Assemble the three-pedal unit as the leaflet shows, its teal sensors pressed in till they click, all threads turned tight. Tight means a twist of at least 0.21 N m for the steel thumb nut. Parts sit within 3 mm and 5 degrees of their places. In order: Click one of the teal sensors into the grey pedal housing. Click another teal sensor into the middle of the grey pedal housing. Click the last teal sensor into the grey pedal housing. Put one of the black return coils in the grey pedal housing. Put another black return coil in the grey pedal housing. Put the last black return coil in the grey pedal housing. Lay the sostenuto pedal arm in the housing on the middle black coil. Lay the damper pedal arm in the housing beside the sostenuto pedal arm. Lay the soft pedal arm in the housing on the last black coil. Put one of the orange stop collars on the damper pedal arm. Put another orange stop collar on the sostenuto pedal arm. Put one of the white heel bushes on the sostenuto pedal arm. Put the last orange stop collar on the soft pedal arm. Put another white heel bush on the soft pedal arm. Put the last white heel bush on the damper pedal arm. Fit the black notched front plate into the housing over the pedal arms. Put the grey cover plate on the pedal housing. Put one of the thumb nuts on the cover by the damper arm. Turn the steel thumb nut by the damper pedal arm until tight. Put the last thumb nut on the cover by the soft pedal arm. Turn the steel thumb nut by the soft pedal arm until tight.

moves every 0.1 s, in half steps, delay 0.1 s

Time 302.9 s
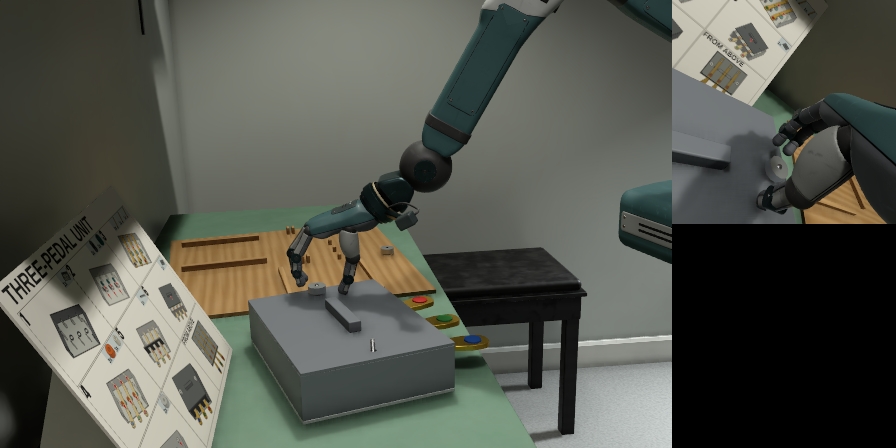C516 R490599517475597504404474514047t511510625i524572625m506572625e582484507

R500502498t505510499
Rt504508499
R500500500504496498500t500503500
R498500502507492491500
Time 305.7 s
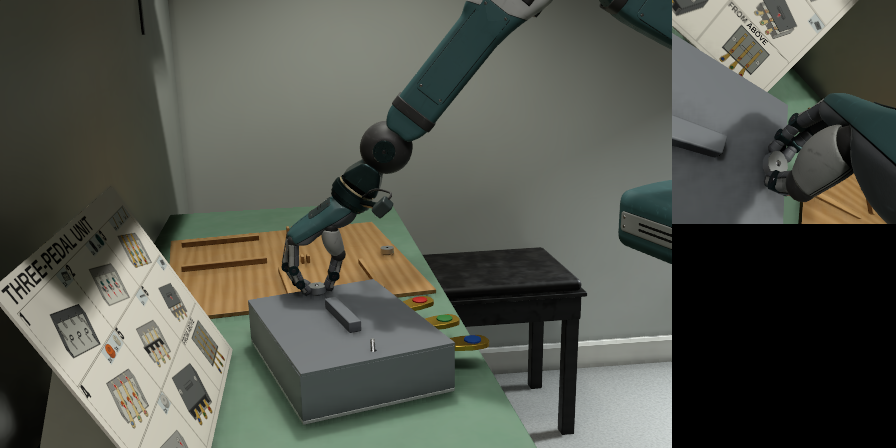C516 R488601519501600506400500508018t511528624i525560625m506562625e580487508

R501498510476536506500t509533486i496485494m500485493
R503500508476536508500t510533486
R503500508476534508500t511533486
R503500508479532509500t513532486
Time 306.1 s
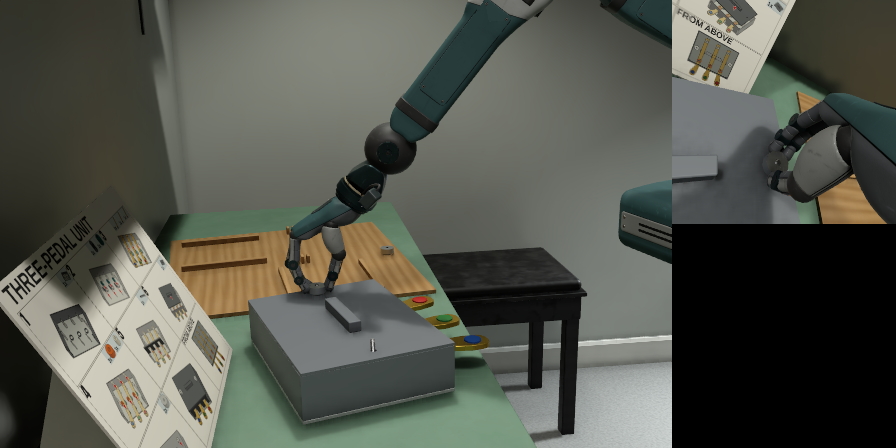C516 R489601519495599487406500535017t508530623i524560625m507562625e580487509

R503500508479530509500
R502500506481528509500
R502500506486520507500t515532486i497484493m498484492
hold
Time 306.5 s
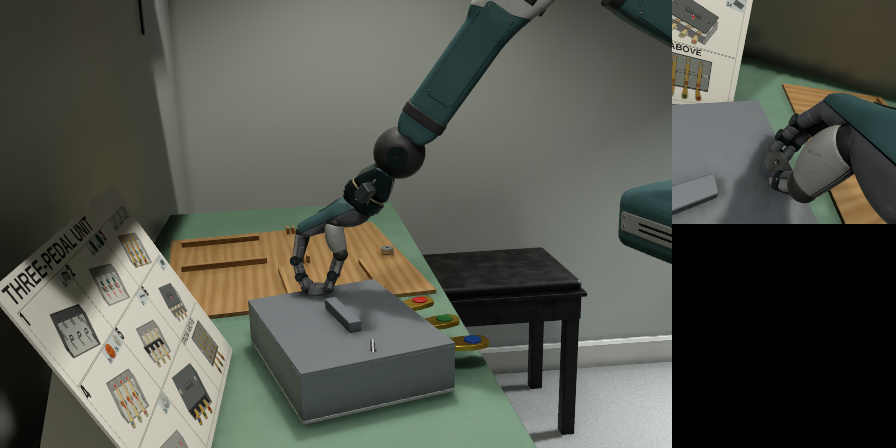C516 R489601520486596476414500552016t508530623i524560625m507562625e581486510

R500500502498504502500
R500500502t517532487
hold
Rt516531487m500485493
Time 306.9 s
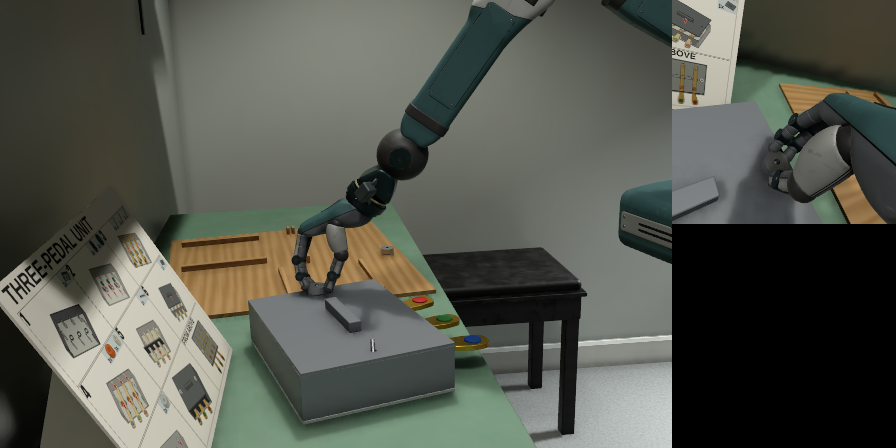C516 R489601520485596475415500553016t509530623i525561625m505562624e581486510

Rt508515496i498492497m500493497
R500500502498502500500t499500500i499500500m499500500
Rt499498500i500502500m499502500
Rt500496500i500504500m500504500
Rt503492500i500510500m501509500
